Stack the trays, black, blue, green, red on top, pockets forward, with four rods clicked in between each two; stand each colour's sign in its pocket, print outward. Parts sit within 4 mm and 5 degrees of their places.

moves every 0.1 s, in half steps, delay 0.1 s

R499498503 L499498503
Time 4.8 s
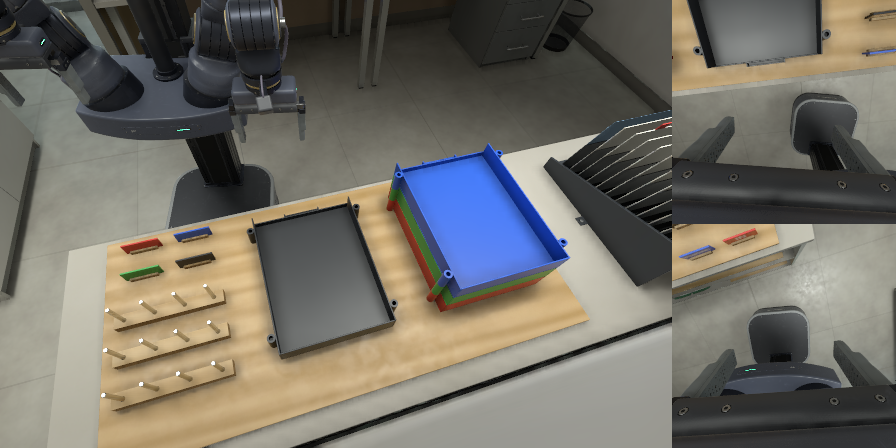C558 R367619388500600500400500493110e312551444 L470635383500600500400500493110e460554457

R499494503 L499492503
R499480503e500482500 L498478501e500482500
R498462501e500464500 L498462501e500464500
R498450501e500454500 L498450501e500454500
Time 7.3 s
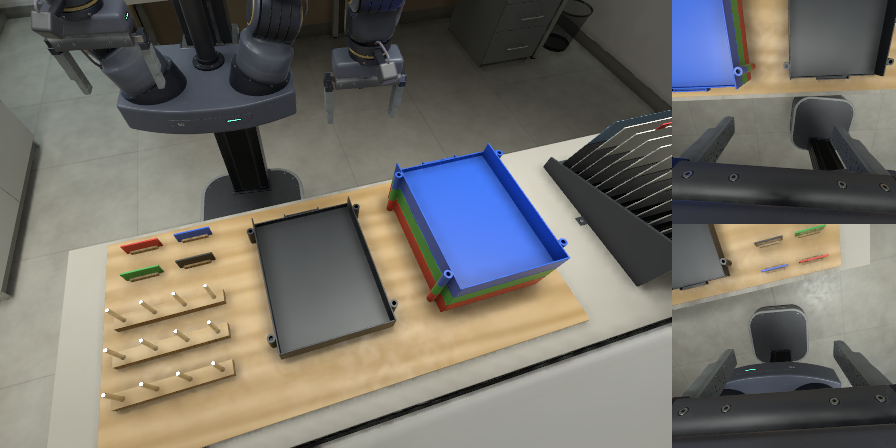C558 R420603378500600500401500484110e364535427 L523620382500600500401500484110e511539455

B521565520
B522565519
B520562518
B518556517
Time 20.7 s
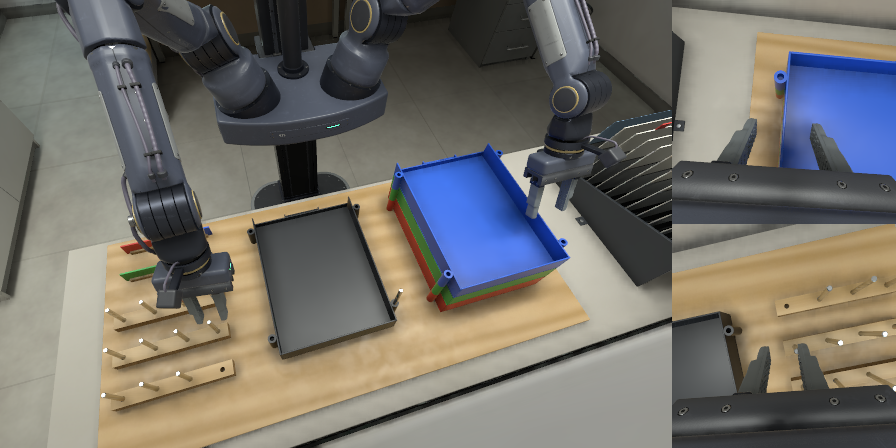C558 R446660295505594466401500485030e423559377 L611650347511591460404500473060e577555432

R488560500
R498544501
R499528503
R499514503
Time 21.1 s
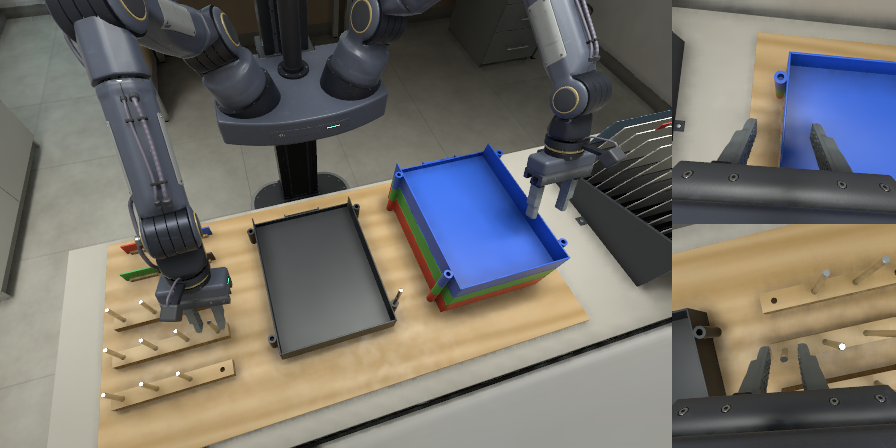C558 R444672295505594466401500486030e423564372 L611650347511591460404500473060e577555432

hold
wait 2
R499496503500500500470
hold
hold
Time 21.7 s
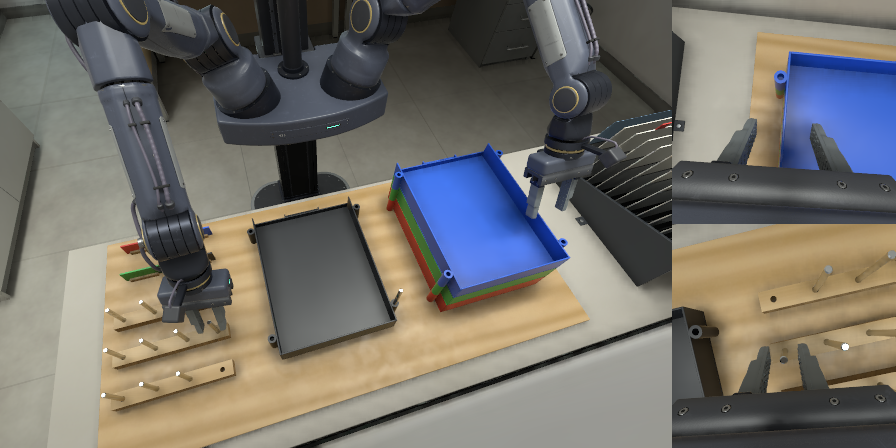C558 R444673295504594466401500486030e424565371 L611650347511591460404500473060e577555432

R498500501
hold
hold
hold
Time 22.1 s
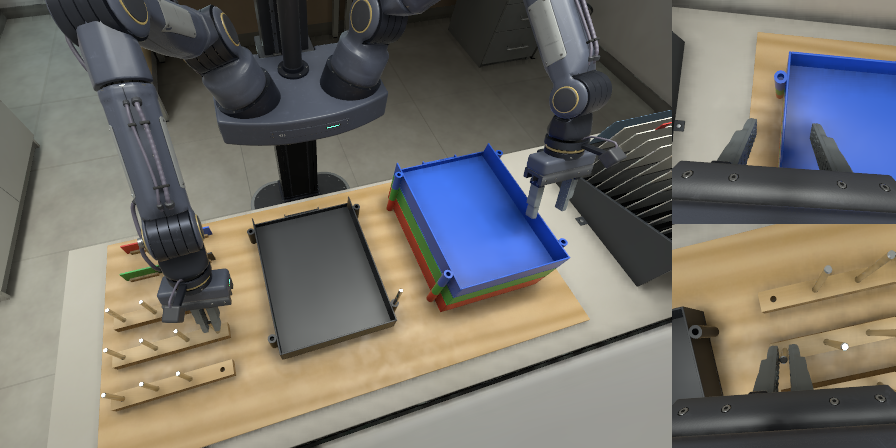C558 R444673295504594466401500486007e424565371 L611650347511591460404500473060e577555432

hold
R499488503
R499468503
R501444502
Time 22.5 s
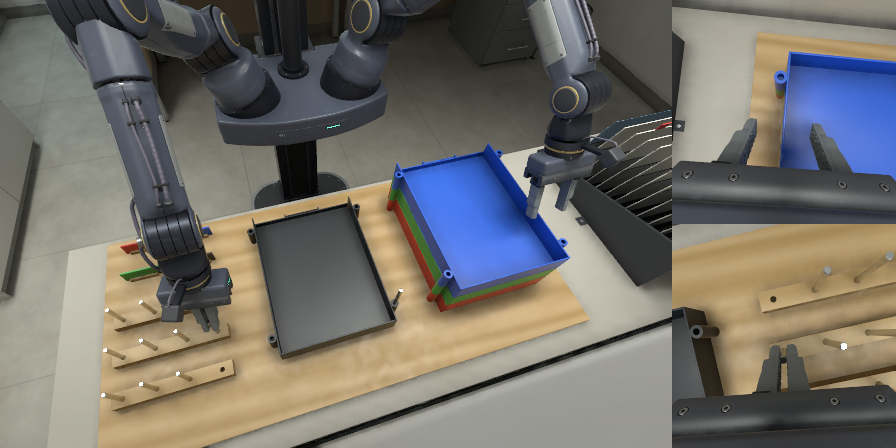C558 R444671295504594466401500486006e423565371 L611650347511591460404500473060e577555432

R503424501
R517418496499496498500
R539426494500492500500
R562450489500490500500
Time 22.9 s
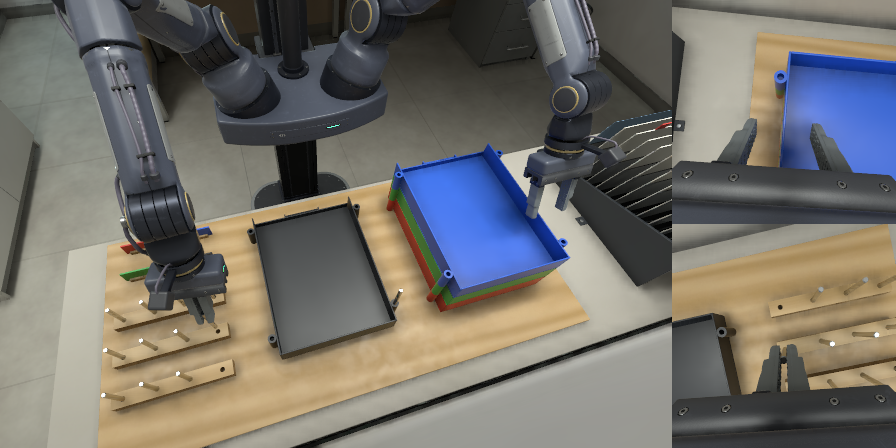C558 R448655294506594466401500483006e423558377 L611650347511591460404500473060e577555432

R584478486500490500500
R588502486500490500500
R579516487500490500500
R566524488499492498500
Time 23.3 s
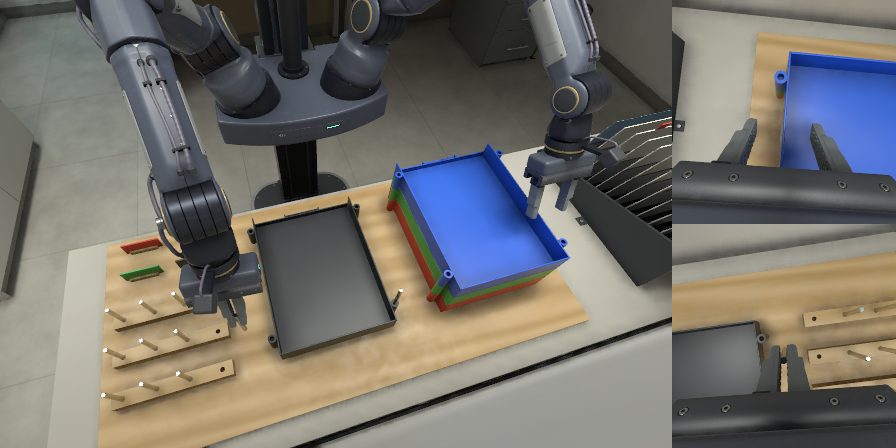C558 R465654291508594467403500476006e432561374 L611650347511591460404500473060e577555432

R547526491499494498500
R528524496
R512520500
R501512502
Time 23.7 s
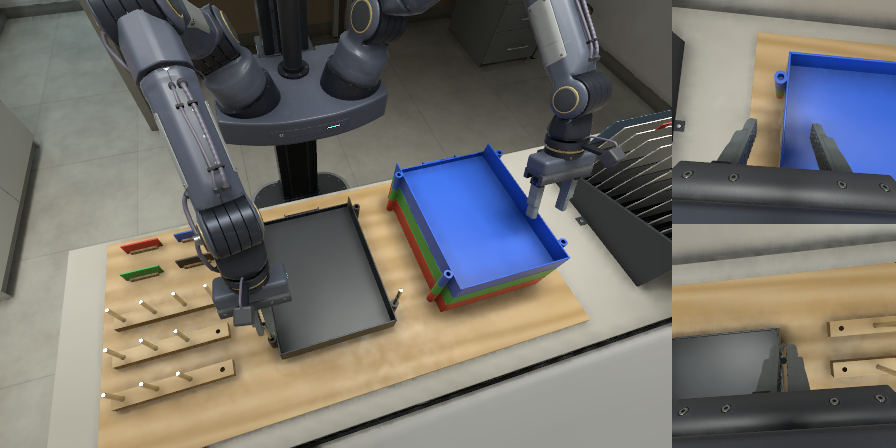C558 R473659290509594467404500473006e436566371 L611650347511591460404500473060e577555432

R497506502
hold
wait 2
R498500501
R497506502
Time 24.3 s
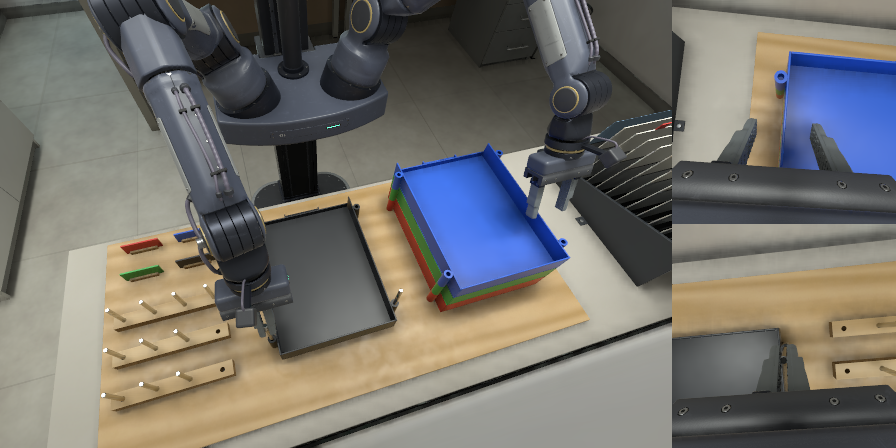C558 R472660290509594467404500473006e436566370 L611650347511591460404500473060e577555432

R497512502
R498516504
R499520503
R499520503
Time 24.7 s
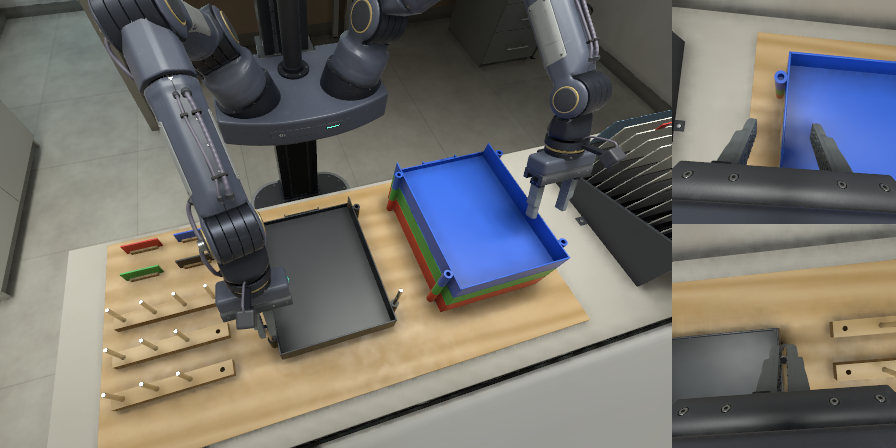C558 R472663290509594467404500473006e436567370 L611650347511591460404500473060e577555432

R498520501
R498516501
hold
hold
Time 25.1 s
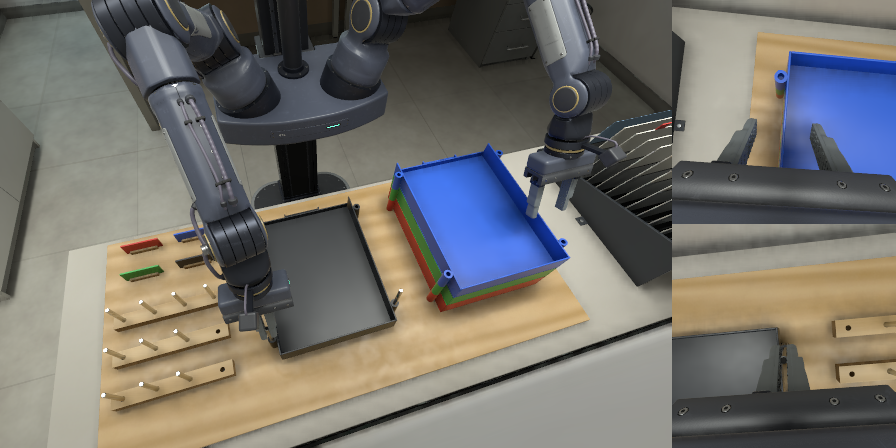C558 R472665290509594467404500474006e437568369 L611650347511591459404500473060e577555432

R498502501
R498490501
R498488501
hold
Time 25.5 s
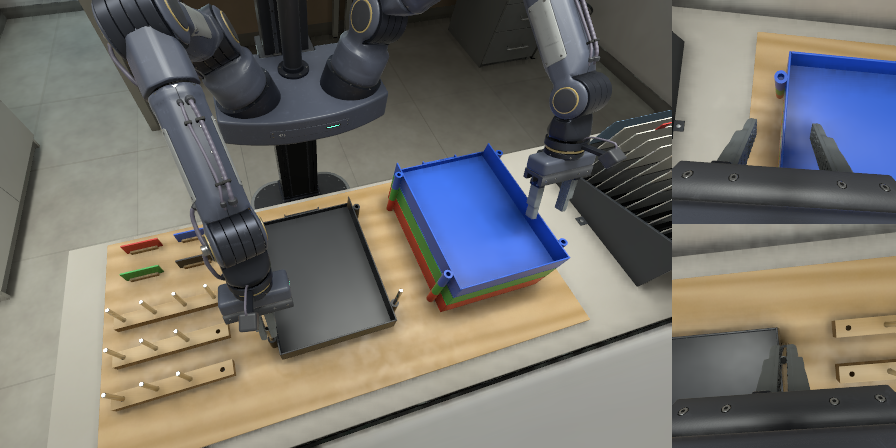C558 R472665290509594467404500474006e437568369 L611651347511591460404500473060e577555432

hold
R499494503
R499496503500500500524
R499502503
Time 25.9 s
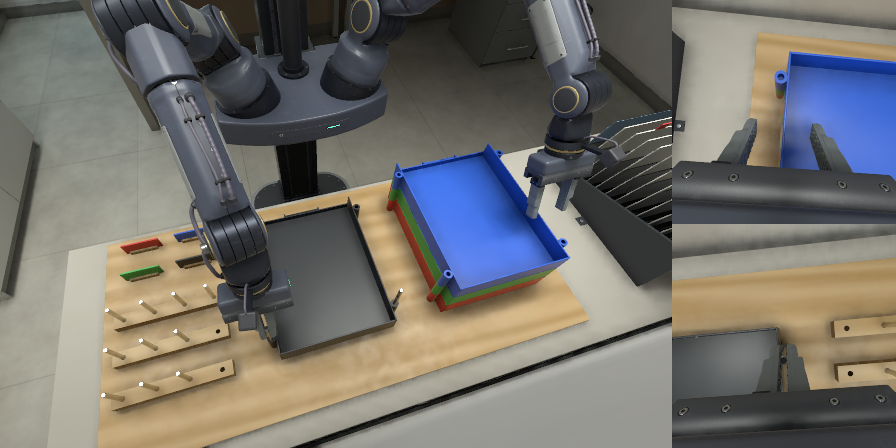C558 R472664290509594467404500474006e437567369 L611650347511591460404500473060e577555432

R499506503
hold
hold
R497496502
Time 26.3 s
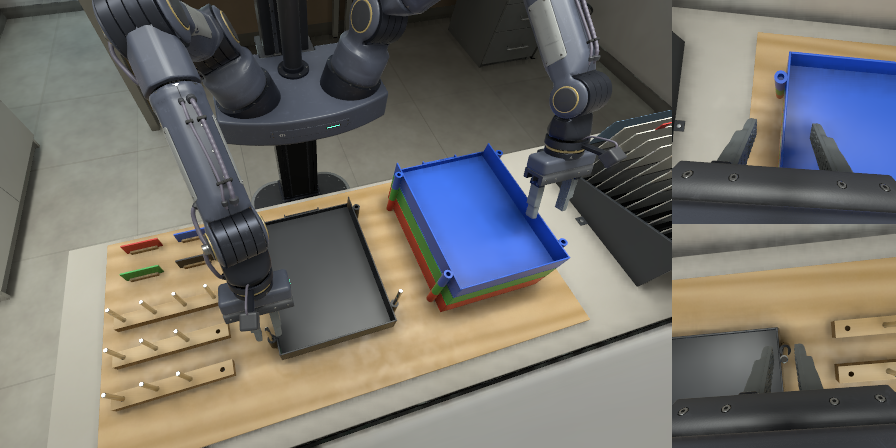C558 R472665290509594467404500474030e437568369 L611650347511591460404500473060e577555432

R498490501
R499474503
R498456504
R484440513503502501500
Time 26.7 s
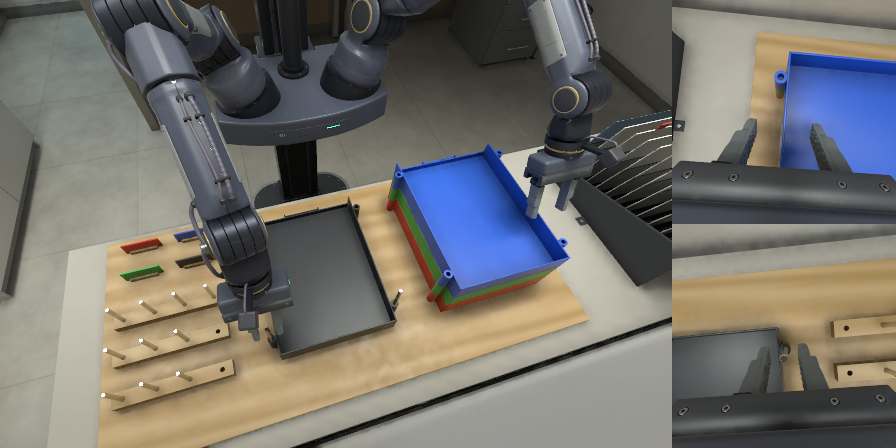C558 R472661290509594467404500474030e436565371 L611650347511591460404500473060e577555432

R468438523506504501500
R445454540508506502500
R425480553510510501500
R415504560513512501500
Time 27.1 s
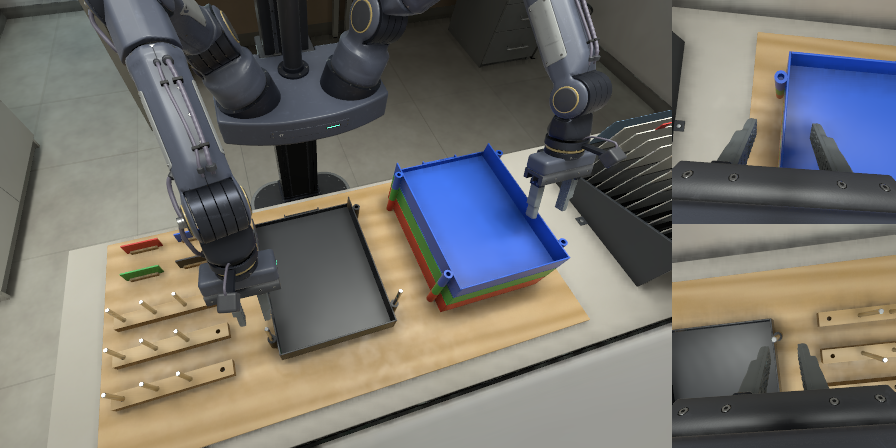C558 R466651294507595470403500476030e432559375 L611650347511591460404500473060e577555432

R412518562514512503500
R416532562514510503500
R424542556513510501500e461498509
R438552545510508501500
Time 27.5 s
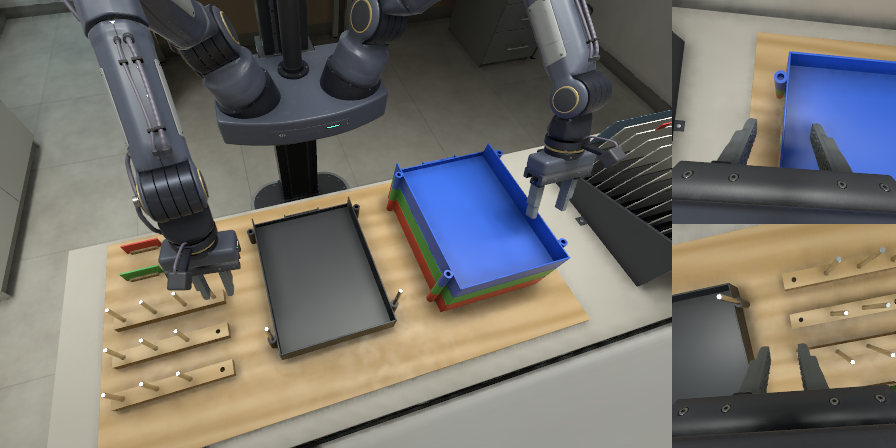C558 R446656308503598479401500485030e421554381 L611650347511591460404500473060e577555432

R455558534506504501500
R477558520
R493552507
R498542501
